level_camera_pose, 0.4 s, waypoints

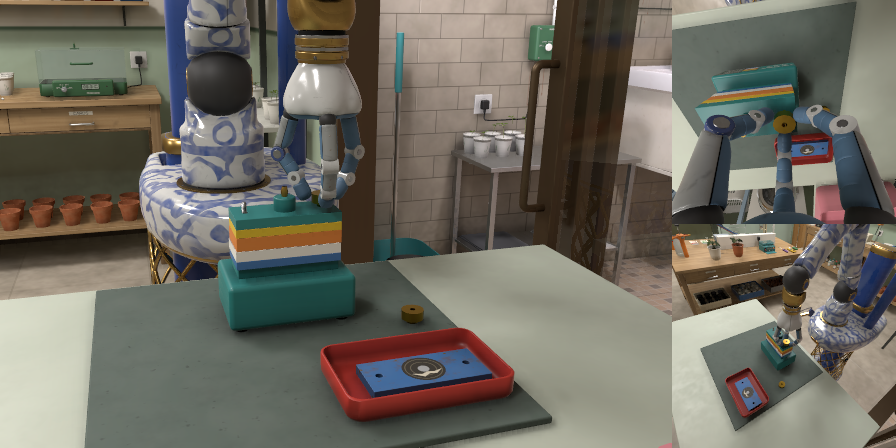R -14 208 780, 0 100 0, 94 0 -34, 28, tips 0 -22 146, 19 10 146, -18 12 146. Base. Camera 365, 0 30 95, 100 -1 0
R496552445500600500594500466028t500500500i500500500m500500500 B500500500

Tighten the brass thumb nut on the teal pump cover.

R496552445501600500581499558031i501502500m499500500
